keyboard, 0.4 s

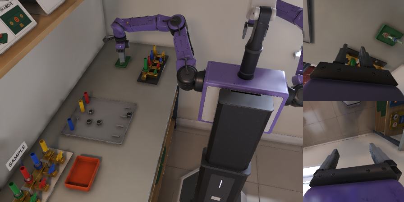R 582 755 1350, 0 100 0, -97 0 26, 94. L -181 882 1335, 1 100 1, 2 -1 100, 38. Base. Camera 1046, 0 68 73, 100 1 0

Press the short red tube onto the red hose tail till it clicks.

L> a76 f17 s86 q19
